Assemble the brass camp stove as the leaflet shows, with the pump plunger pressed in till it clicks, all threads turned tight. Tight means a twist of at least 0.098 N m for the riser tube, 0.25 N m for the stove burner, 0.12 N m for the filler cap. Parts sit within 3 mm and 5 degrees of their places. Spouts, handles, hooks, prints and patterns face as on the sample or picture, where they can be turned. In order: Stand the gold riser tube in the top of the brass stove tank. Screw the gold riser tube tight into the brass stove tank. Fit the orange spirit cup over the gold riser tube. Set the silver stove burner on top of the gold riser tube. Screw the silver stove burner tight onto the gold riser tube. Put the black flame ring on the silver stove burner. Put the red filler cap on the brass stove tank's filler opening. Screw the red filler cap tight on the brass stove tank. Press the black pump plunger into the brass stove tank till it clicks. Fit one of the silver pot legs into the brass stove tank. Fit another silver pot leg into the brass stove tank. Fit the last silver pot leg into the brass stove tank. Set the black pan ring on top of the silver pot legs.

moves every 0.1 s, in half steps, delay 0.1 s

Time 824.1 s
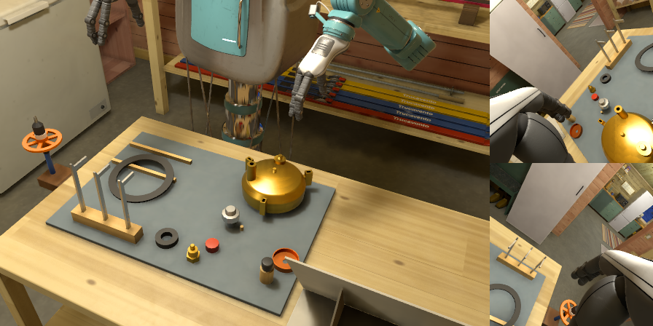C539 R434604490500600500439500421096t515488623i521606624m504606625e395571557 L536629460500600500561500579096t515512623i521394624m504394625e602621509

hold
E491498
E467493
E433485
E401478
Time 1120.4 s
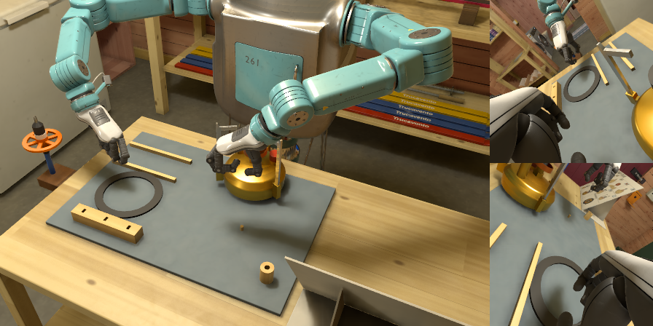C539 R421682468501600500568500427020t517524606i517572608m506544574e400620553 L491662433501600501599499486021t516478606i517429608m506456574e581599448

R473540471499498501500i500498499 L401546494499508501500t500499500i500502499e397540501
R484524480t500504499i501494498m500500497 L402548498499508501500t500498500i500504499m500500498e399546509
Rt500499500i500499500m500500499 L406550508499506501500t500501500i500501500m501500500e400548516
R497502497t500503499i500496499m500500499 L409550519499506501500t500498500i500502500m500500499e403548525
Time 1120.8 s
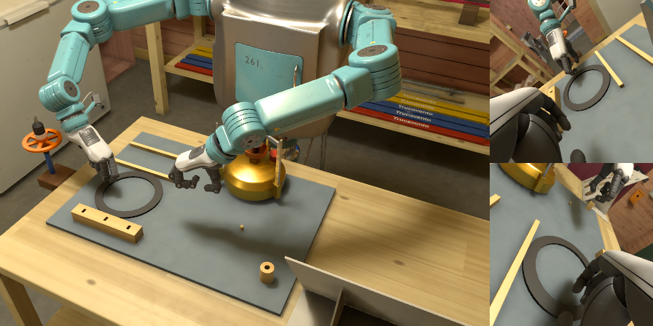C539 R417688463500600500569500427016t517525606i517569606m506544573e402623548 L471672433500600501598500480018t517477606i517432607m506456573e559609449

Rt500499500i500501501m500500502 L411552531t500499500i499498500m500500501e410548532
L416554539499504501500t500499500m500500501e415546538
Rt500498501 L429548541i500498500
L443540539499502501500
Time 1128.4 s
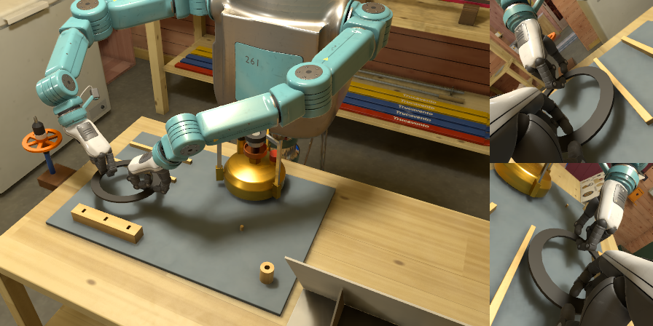C539 R417681464501600502568501427006t518534606i518563608m507545563e402621548 L448681445501600502597500474006t518467606i518438608m506455563e536623461

R499438501506502497500e499468496 L500438500506500497500
R500434500507502496500e502464493 L501432499506500497500
R504432502507502496500 L504432499504500496500
R511436503504504496500 L509436497504504496500i501506497
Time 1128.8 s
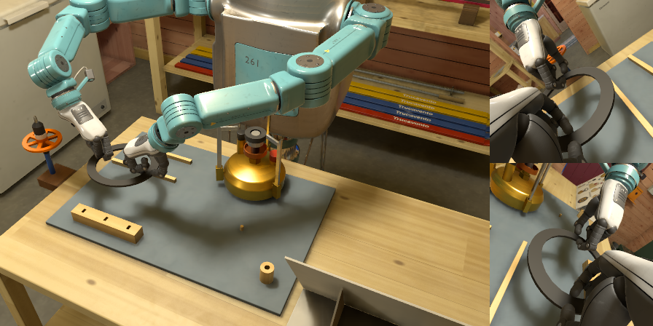C539 R417667464503600507567503426006t517533606i518563608m507545563e402614547 L448667445503600506597499474006t518467606i518437608m506455563e534616461

R517442506503508497500 L514444498506506497500
R521450508503510497500 L517452498504508499500
R527458508503510497500 L521458497501510499500
R531464510501512499500 L524464497501512499500
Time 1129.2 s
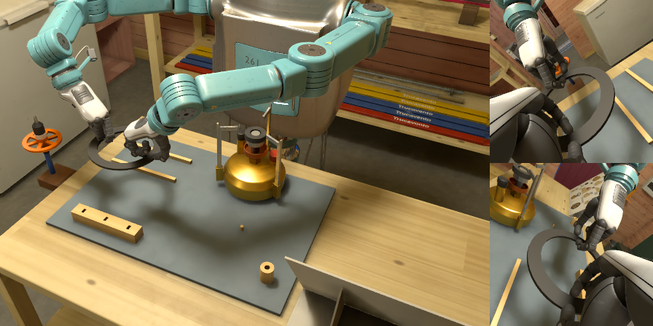C539 R422657465505599509563504422006t517533606i518563608m507545563e401610549 L452657445505600508595498468006t518467606i518438608m506455563e535611461

R535466511501514499500 L527466497501512499500
R541470514501516499500e497474517 L530470497501514499500
R545472516501518499500 L533472497500516500500
R549474517500520500500 L535474497500518500500
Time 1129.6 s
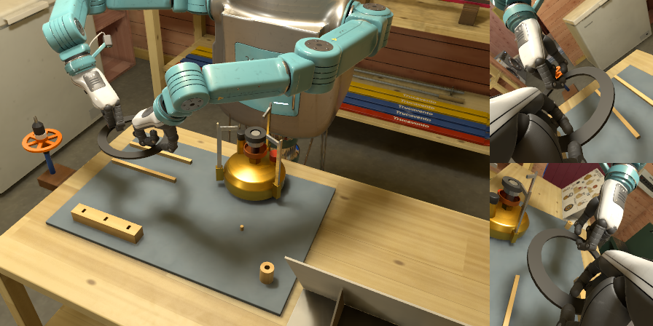C539 R431649468507599509553504415006t517533606i518563608m507545563e401605553 L458649445506599508590498457006t518467606i518438608m506455563e538608459

R555474518500520500500 L538474497501520499500
R557476518500520500500 L540476496501520499500
R559476516500522500500 L541478497500520500500
R562480516500522500500 L544480497500520500500e525486485
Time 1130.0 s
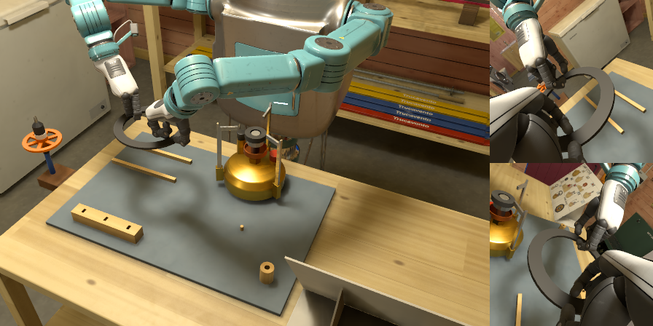C539 R442645471507599508541504409006t517533606i518563608m507545563e401600555 L465645444508599508584498445006t518467606i518438608m506455563e542607457

R566482518500522497500 L547480497500520500500
R570484520501522499500 L550484500500520500500t500497499
R573488520500522500500e515464486 L552488500500522500500i501507496
R577492518500520500500e519460479 L558492501500520500500
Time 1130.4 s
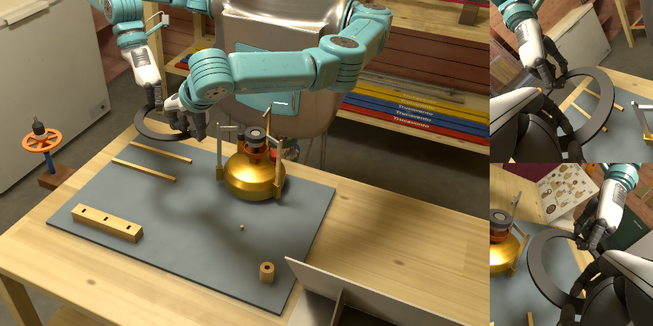C539 R456642474508599507527504404006t517533606i518563608m507545563e403594554 L475642444509599506574498433006t517467606i518438608m506455563e549605453

R580496518500520500500 L559494502501520499500
R583498519501520499500 L559498502501518499500
R583500519501520499500 L561500504500518500500
R583502519500520500500 L561500504500518500500e553500486
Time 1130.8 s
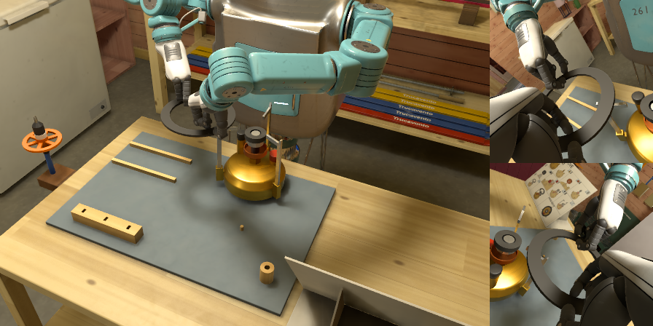C539 R473641478510599506513504401006t517533606i518563608m507545563e408587546 L488641445509599505564498423006t517467606i518438608m506455563e559606450

R583502519500518500500 L561500504500518500500t501497499
R579500517500518500500 L558500504501518499500
R573502517501516499500 L554502505501516499500
R566502515501516499500e555468457 L548502505500514500500
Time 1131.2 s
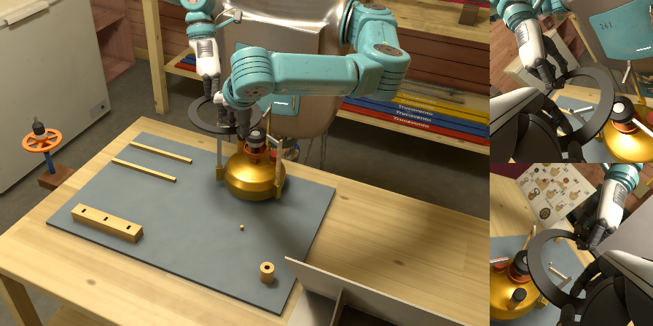C539 R490641481510599504499504400006t517533606i518563608m507545563e418580535 L501641446510599504553498415006t517467606i518438608m506455563e568606448

R560502515501514499500e555470462 L544500503500514500500
R553502513500512500500 L538500503500512500500
R545502510500510500500 L532500503501510499500
R536506510500508500500 L525504501501508499500
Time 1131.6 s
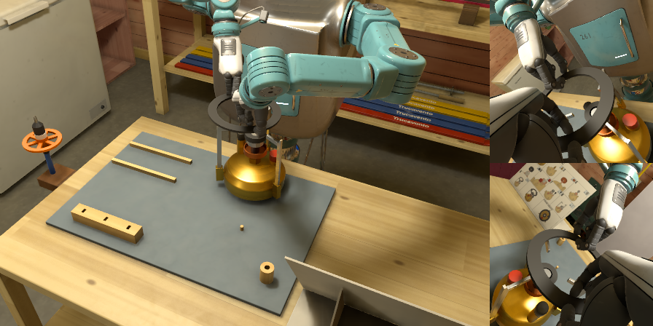C539 R500641482510599503491504400006t517533606i518563608m507545563e429575528 L508641447510599503546498411006t517467606i518438608m506455563e574607447

R531508510501506499500 L520508501500506500500
R521514508501504499500 L515514502
R517520506500504500500 L511518500500502500500
R510520505 L504518499
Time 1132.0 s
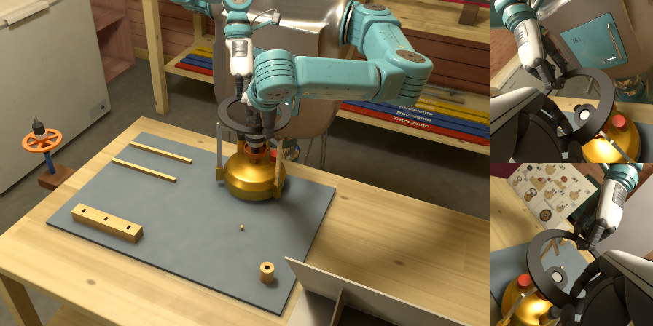C539 R505644483511599502487503401006t517533606i518563608m507545563e434574524 L511644448511599503542498409006t517467606i518438608m506455563e577609447

R504514504 L501514499
hold
hold
R501504504t501503499
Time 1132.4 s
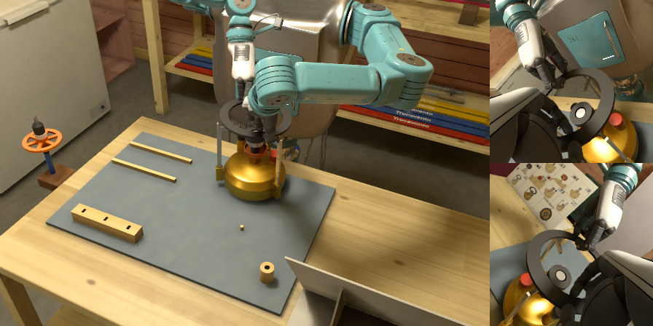C539 R505645483511599502487503401006t517533606i518563608m507545563e435575523 L511645448511599503542498409006t517467606i518438608m506455563e578610446

hold
hold
R501506504503500494500 L501504499500500494500e496492501
R503510506502500490500 L501508499499500490500
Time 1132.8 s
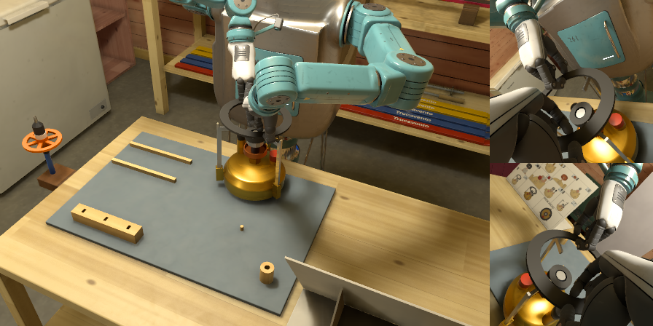C539 R505646483513599503487504401006t517533606i518563608m507545563e434575523 L512646448513599503542497409006t518467606i518438608m506455563e577609446

R500514506 L500510500
R500514506 L499512499500498497500
R501516504 L501514499
R501516504 L501516499
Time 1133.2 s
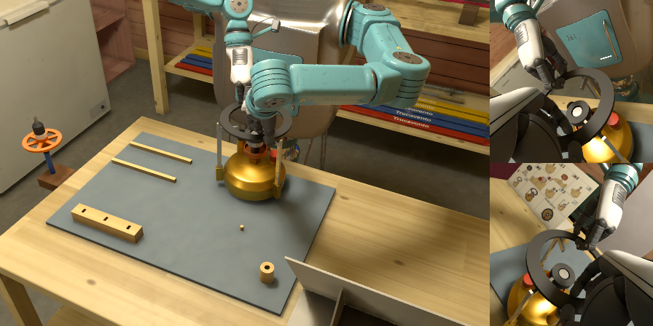C539 R505648483515599502487504401006t517533607i518563608m507545563e433578523 L512648448515599503542496409006t518467606i518438608m506455563e576609446

R501514504 L499514499
R501512504 L499510499
R501510504 L499508499
hold
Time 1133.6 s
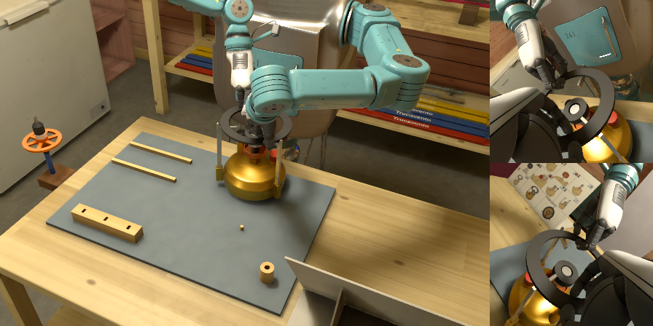C539 R505650483515599502487504401006t517533607i518563608m507545563e433579522 L512650448515599503542496409006t518467606i518438608m506455563e576610446

R500504506 L499504499
R500504506
hold
hold
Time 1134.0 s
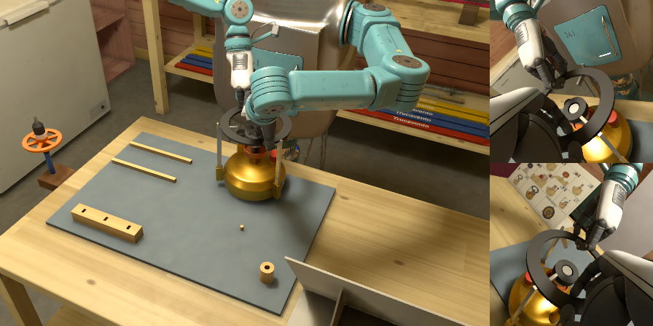C539 R505650483515599502487504401006t517533606i518563608m507545563e433579522 L512650448515599503542496409006t517467606i518438608m506455563e576611446

R501502504501502499500i501495497 L500500497500502500500t500498499i501505497
R501502504501504499500t500501500i500498499 Lt500499500i500502499
Rt500499500i500501500 Lt500501500i500499500
R501502504501500501500t500498500i500501500 Lt500502500i500499500
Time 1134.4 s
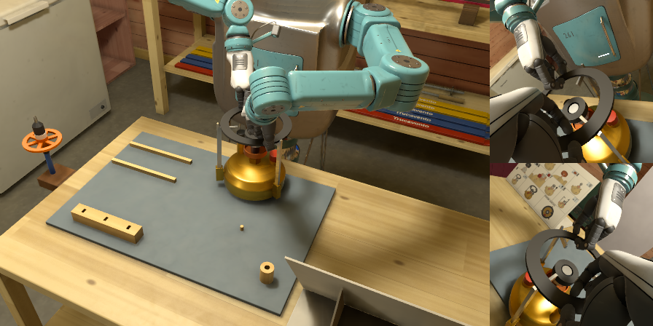C539 R505650483516599502485505401006t517533606i518564608m507545563e433579521 L512650448515599502541496409006t518466606i518437608m506455563e576611446

R500492503501496501500t500497500i500502500e501488507 L500492500500498500500t500503500i500498500
R499480501500496500500t500497500i500502500 L500480500500496500500t500504500i500498500
R494464503500492500500t499493502i499505500m500500502 L503466503500492500500t499507500i499495499m500501502
R489454502500486503500t499493500i499505500m500499505 L510458502500484503500t499507501i499495499m500501506
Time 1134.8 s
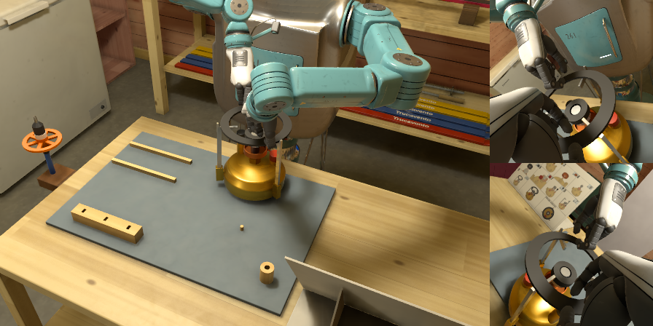C539 R505646484515599503489505401011t517530607i518567608m507545563e432576524 L512646448515599503544496410011t517471606i517434608m507455563e577609447

R469456507498476504500t500494500m500498507 L531462504498472504500i499496500m500502507
R449468515498468507500m500499508 L554472505498460504500t500503500m500501507e597490508
R426482523497460508500 L576484506498448507500m500500506e630494519
R408490528497454508500m500500504 L590492503497440508500
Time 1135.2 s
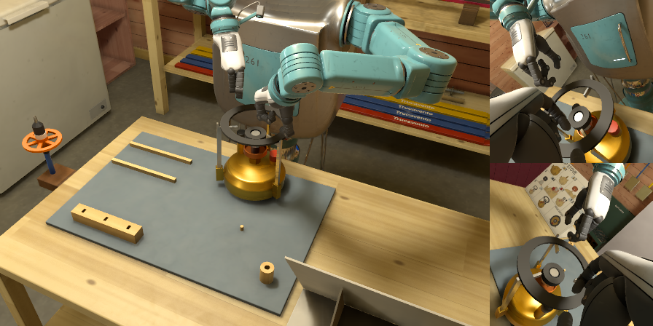C539 R492639487509600504515503401018t517524607i517570608m507543572e419578536 L524640449509599505571497430018t517476606i517430608m507457572e595606448

R398496529497452508500 L593496501496436507500
R397500527494450508500e427554606 L586498499496434507500m500500501
R407502526494452508500e444554596 L582498497494434505500
R424500524494458508500e462548576 L581498499494436505500
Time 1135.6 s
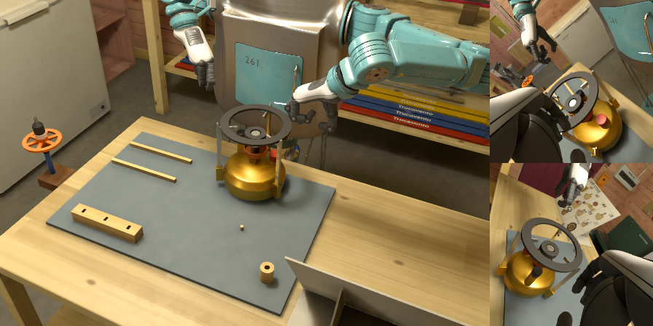C539 R473639492503600502544500410018t517524607i517570608m507543574e403589557 L540639448503600504594498465018t517476606i517430608m506457574e624608461

R447502519496468507500e477534554 L575498501494444503500
R466502513497480506500 L568498505494454503500
R484504507500490503500 L552498506496468501500
L532500505499482501500
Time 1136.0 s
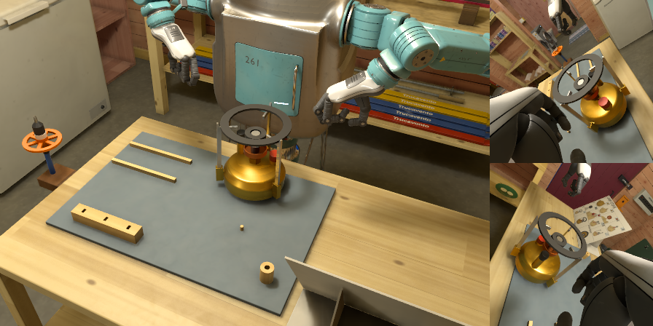C539 R465639495500600500558500419018t517524607i517570608m507543574e400595566 L555639449500600500600500501018t517476606i517430608m506457574e640611476

R500500500500500500500 L515500502500492500500
hold
hold
hold
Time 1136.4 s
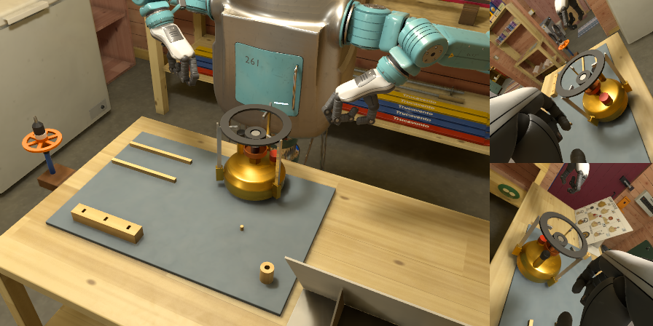C539 R465639495500600500558500419018t517524607i517570608m507543574e400595566 L556639450500600500600500503018t517476606i517430608m506457574e641611478

hold
hold
hold
hold
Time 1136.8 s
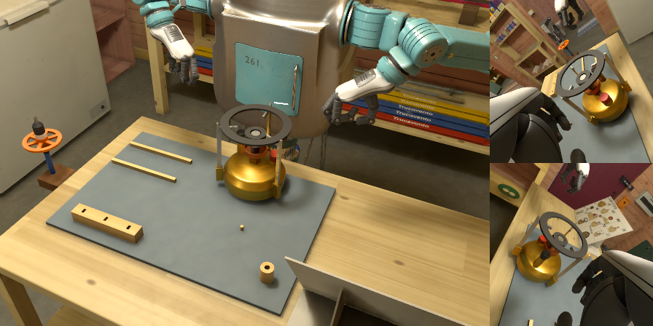C539 R465639495500600500558500419018t517524607i517570608m507543574e400595566 L556639450500600500600500503018t517476606i517430608m506457574e641611478

hold
hold
hold
hold
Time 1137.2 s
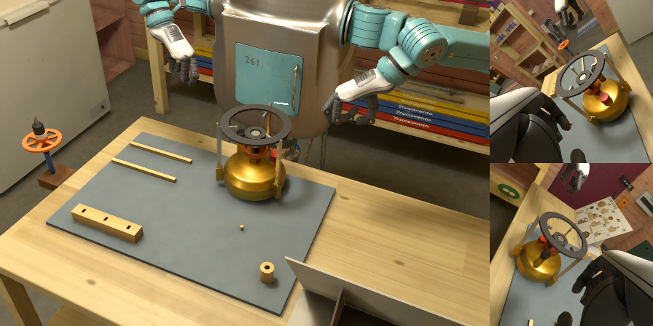C539 R465639495500600500558500419018t517524607i517570608m507543574e400595566 L556639450500600500600500503018t517476606i517430608m506457574e641611478

done
